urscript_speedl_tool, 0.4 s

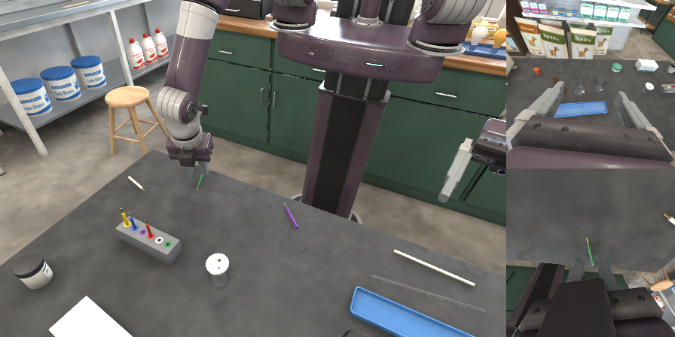R -138 498 578, 3 97 25, -100 1 10, 28. L 317 293 266, -54 49 -68, -77 4 64, 94. Camera 542, 1 65 76, 100 -1 0

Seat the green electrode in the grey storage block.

speedl(in_tool([0.002, -0.001, 0.011, 0.00, 0.00, 0.00]), a=5) # right
rq_move(178) # right
speedl(in_tool([0.000, 0.000, 0.000, 0.00, 0.00, 0.00]), a=5) # left
rq_move(0) # left
